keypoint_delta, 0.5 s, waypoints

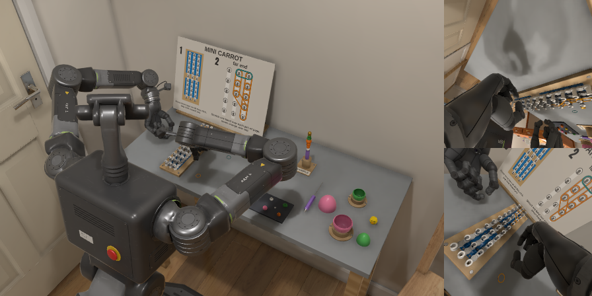R -138 1084 1121, 0 100 2, 28 -2 96, 4, tips 18 33 106, 18 61 108, 6 43 74, -10 40 66, -21 39 60. L -249 1071 1223, 65 28 -71, 51 -85 13, 1, tips 18 -35 106, 18 -59 108, 6 -43 74, -10 -40 66, -22 -39 59. Base. Camera 1132, -4 69 73, 100 5 0

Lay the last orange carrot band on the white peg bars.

R485523432500501513513500495t500500499i500500500m500500500r500500500l500500500 L500500500503496501498504500t500500500i500500499m500499499r500500500l501500500 B500500500
